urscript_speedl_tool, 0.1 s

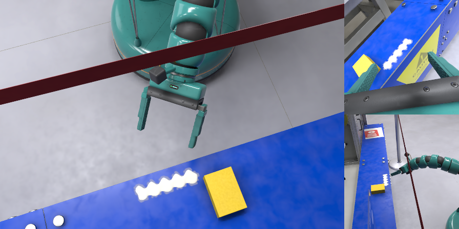R -4 742 219, -22 57 -79, -91 17 37, 110. Camera 830, 1 94 33, 100 -1 0

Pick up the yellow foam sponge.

speedl(in_tool([-0.001, -0.104, 0.047, 0.48, -0.08, -0.50]), a=5)
rq_move(0)
